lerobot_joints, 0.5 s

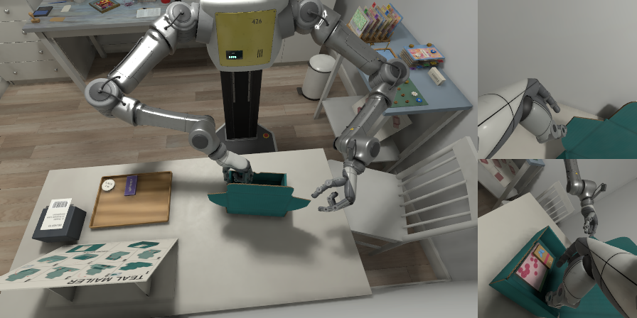R joints 62 55 -76 121 48 -41 5, 609 -70 121, 35 -2 -94, 18 98 5, 36, tips 13 14 134, 16 87 136, 7 47 80, -11 43 71. L joints 43 61 -59 100 30 -11 115, 731 183 180, 17 -88 -44, -98 -20 1, 16, tips 15 -28 135, 17 -74 136, 7 -47 80, -11 -44 71. Torso joints 730. Base. Camera 963 -89 873, -51 3 -86, 8 100 -1
{"right_j1.pos": 61.8, "right_j2.pos": 55.0, "right_j3.pos": -76.2, "right_j4.pos": 120.6, "right_j5.pos": 48.0, "right_j6.pos": -41.4, "right_j7.pos": 5.4, "right_grip.pos": 35, "right_thumb_x.pos": 12.7, "right_thumb_y.pos": 14.5, "right_thumb_z.pos": 133.9, "right_index_x.pos": 16.0, "right_index_y.pos": 86.8, "right_index_z.pos": 135.8, "right_middle_x.pos": 6.8, "right_middle_y.pos": 46.8, "right_middle_z.pos": 80.1, "right_ring_x.pos": -10.6, "right_ring_y.pos": 43.4, "right_ring_z.pos": 71.0, "left_j1.pos": 42.9, "left_j2.pos": 60.6, "left_j3.pos": -59.4, "left_j4.pos": 100.2, "left_j5.pos": 30.0, "left_j6.pos": -11.0, "left_j7.pos": 115.3, "left_grip.pos": 16, "left_thumb_x.pos": 14.8, "left_thumb_y.pos": -28.0, "left_thumb_z.pos": 134.5, "left_index_x.pos": 16.6, "left_index_y.pos": -73.7, "left_index_z.pos": 135.6, "left_middle_x.pos": 7.1, "left_middle_y.pos": -47.1, "left_middle_z.pos": 79.7, "left_ring_x.pos": -11.2, "left_ring_y.pos": -43.7, "left_ring_z.pos": 71.5, "t1.pos": 729.6, "forward.pos": 0.0, "left.pos": 0.0, "turn_left.pos": 0.0}

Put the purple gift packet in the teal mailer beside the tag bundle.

{"right_j1.pos": 65.0, "right_j2.pos": 73.0, "right_j3.pos": -80.7, "right_j4.pos": 123.5, "right_j5.pos": 77.1, "right_j6.pos": -31.1, "right_j7.pos": -19.9, "right_grip.pos": 34, "right_thumb_x.pos": 12.8, "right_thumb_y.pos": 14.3, "right_thumb_z.pos": 133.9, "right_index_x.pos": 15.9, "right_index_y.pos": 86.7, "right_index_z.pos": 135.8, "right_middle_x.pos": 6.8, "right_middle_y.pos": 46.8, "right_middle_z.pos": 80.2, "right_ring_x.pos": -10.6, "right_ring_y.pos": 43.4, "right_ring_z.pos": 71.1, "left_j1.pos": 42.9, "left_j2.pos": 60.6, "left_j3.pos": -59.4, "left_j4.pos": 100.2, "left_j5.pos": 30.0, "left_j6.pos": -11.1, "left_j7.pos": 115.3, "left_grip.pos": 15, "left_thumb_x.pos": 15.4, "left_thumb_y.pos": -28.0, "left_thumb_z.pos": 134.6, "left_index_x.pos": 16.6, "left_index_y.pos": -73.5, "left_index_z.pos": 135.5, "left_middle_x.pos": 7.0, "left_middle_y.pos": -46.5, "left_middle_z.pos": 79.4, "left_ring_x.pos": -11.2, "left_ring_y.pos": -43.7, "left_ring_z.pos": 71.5, "t1.pos": 729.6, "forward.pos": 0.0, "left.pos": 0.1, "turn_left.pos": 0.0}
